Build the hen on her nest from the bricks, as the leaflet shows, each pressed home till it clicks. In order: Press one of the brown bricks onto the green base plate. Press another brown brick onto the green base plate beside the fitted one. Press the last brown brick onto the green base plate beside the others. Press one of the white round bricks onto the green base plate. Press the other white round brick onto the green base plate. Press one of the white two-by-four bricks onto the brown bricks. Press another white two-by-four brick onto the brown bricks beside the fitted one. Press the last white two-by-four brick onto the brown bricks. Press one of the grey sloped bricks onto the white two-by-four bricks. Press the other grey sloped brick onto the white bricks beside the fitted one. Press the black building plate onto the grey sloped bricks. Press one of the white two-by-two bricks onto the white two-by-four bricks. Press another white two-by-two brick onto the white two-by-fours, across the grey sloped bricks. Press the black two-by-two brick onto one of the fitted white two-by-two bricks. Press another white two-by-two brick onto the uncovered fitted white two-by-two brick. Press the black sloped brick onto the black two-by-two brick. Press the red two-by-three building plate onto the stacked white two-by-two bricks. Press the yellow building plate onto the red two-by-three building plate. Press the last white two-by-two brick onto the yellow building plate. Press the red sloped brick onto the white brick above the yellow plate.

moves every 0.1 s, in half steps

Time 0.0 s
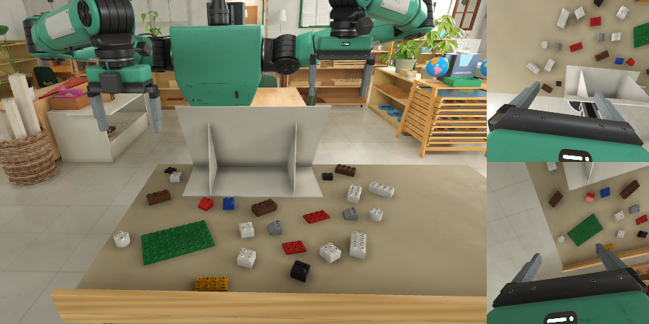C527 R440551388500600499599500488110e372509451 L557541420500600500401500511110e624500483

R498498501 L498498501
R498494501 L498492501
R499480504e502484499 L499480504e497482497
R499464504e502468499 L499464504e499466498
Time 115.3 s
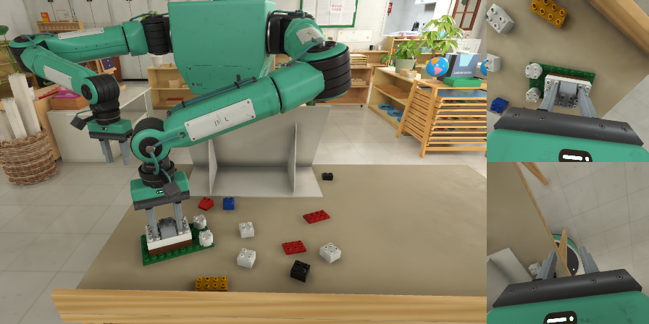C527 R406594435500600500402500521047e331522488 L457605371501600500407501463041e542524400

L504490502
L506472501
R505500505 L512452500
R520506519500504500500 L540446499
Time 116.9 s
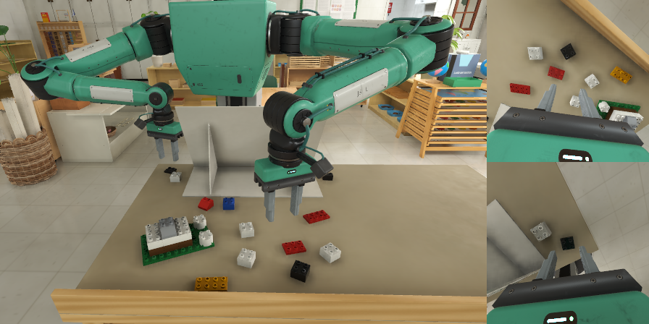C527 R434606465500600500407500537047e343540475 L520592367500600500407500463046e597513415

L590504493
L573508495
L555512499
R500500502 L528508500
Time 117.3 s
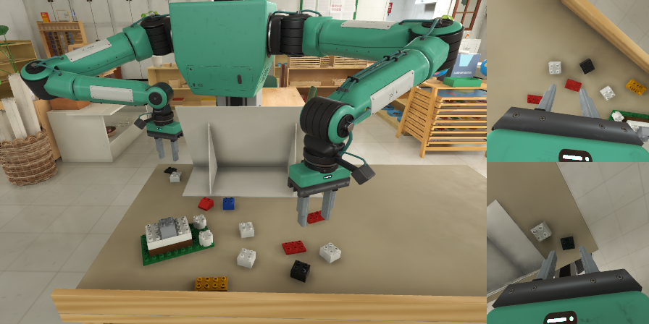C527 R434606465500600500407500537047e343540475 L537594365500600500407500463046e607514422

L508500501
hold
hold
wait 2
L498498502
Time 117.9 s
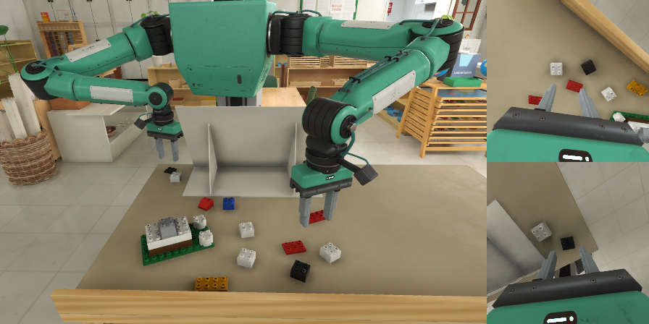C527 R434606465500600500407500537047e343540475 L538594365500600500407500463046e607514423

L496498503
hold
hold
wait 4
R500518500
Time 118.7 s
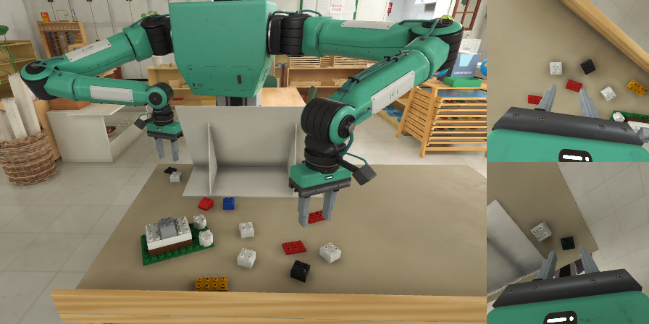C527 R434606465500600500407500537047e343540475 L537594365500600500407500463046e607515422

R500536500
R500544500
R498544502e503514506
R500532502
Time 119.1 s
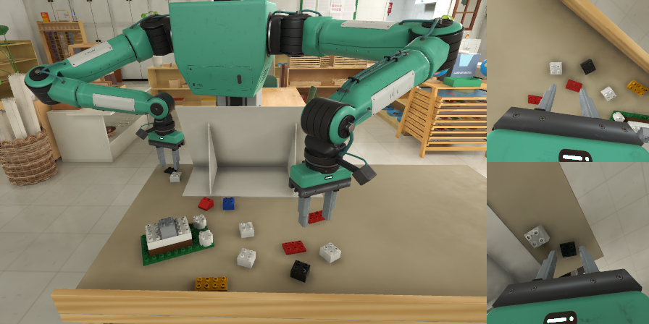C527 R434615465500600500407500537047e344544476 L537594365500600500407500463046e607514422

R500518502
R500508502
hold
hold
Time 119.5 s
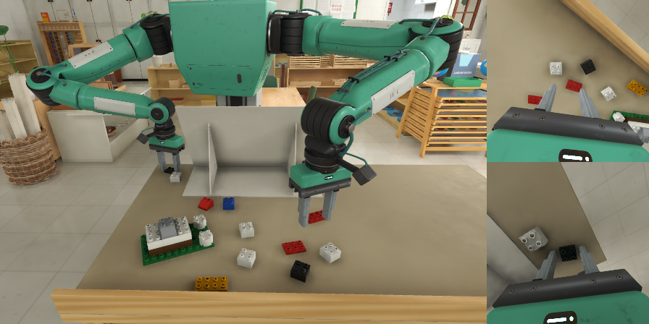C527 R434618465500600500407500537047e344545477 L537594365500600500407500463046e607514422

R500498502500498500471
hold
R500498502500500500500
hold
hold
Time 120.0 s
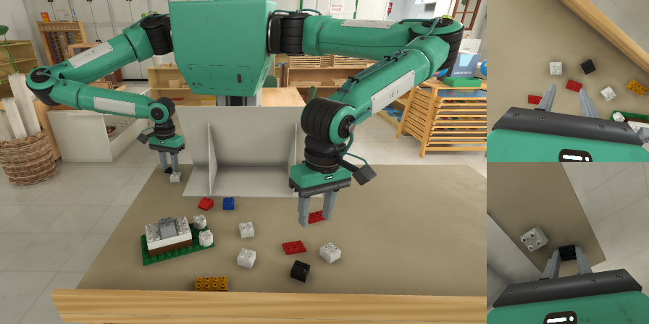C527 R434618465500600500407500536031e344545477 L537594365500600500407500463046e607514422

hold
R493480493500496500500
R484460480500492500500
R469462456500488500500
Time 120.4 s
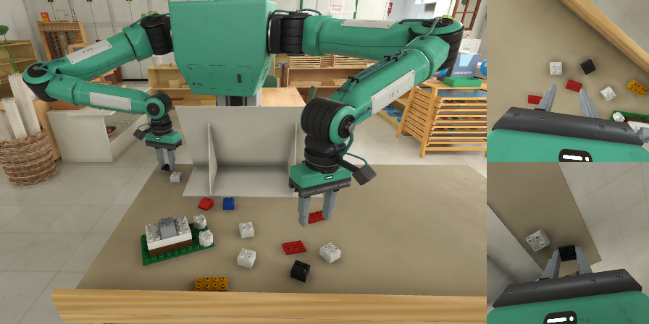C527 R432612461500600500405500532031e343542477 L537594365500600500407500463046e607514422

R456472434500484500500
R452478421500482498500e483450506
R455482414500480500500e486454498
R474482408500480500500e503468480
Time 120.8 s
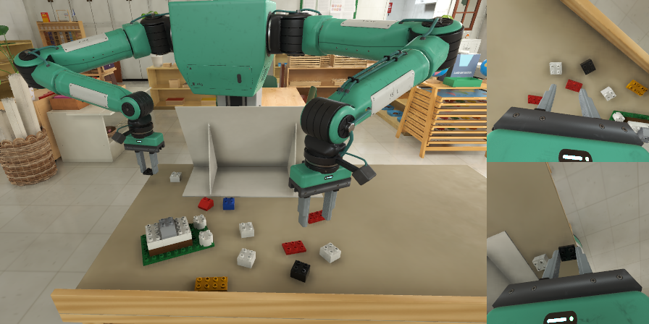C527 R422608443500600501402500519031e339532478 L537594365500600500407500463046e607514422

R492480404498480500500e521478462
R512478403498480500500
R526478407500482500500
R538478410500482500500
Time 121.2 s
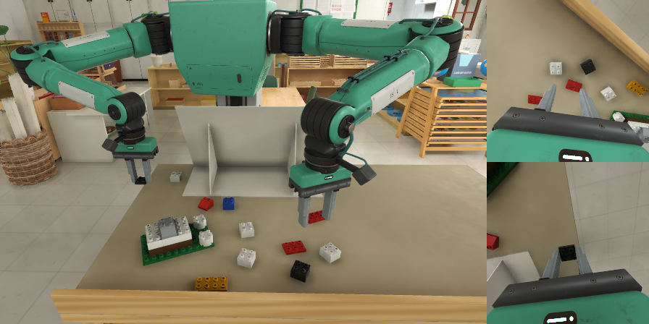C527 R425604425500600501400500506031e345528468 L537594365500600500407500463046e607514422

R545480415498480500500
R551478416498480500500
R553480418498480500500
R555480418498480500500
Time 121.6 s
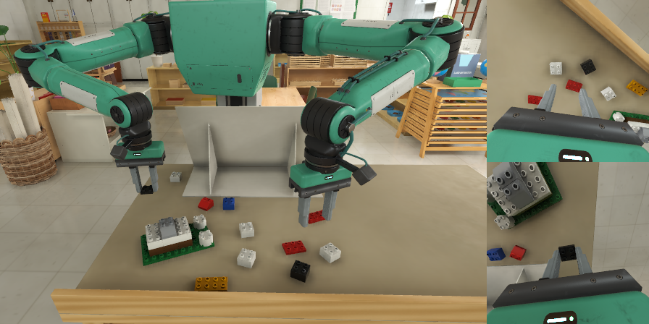C527 R437600403500600501401500489031e358527454 L537594365500600500407500463046e607514422

R553480418498482500500
R553478418498482500500
R552480422498480500500
R550484424498480500500
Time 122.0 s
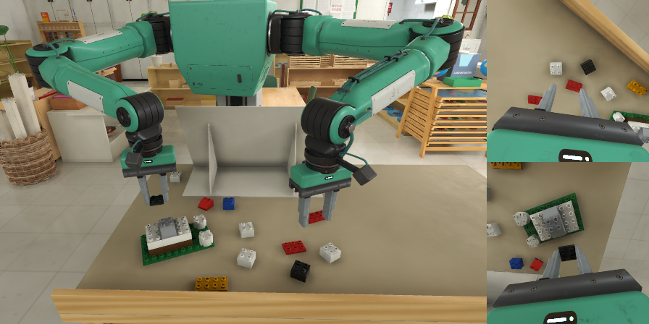C527 R448596387500600500403500476031e374525443 L537594365500600500407500463046e607514422

R545490431498482500500
R533502448498484500500
R520510468498488500500
R508510487
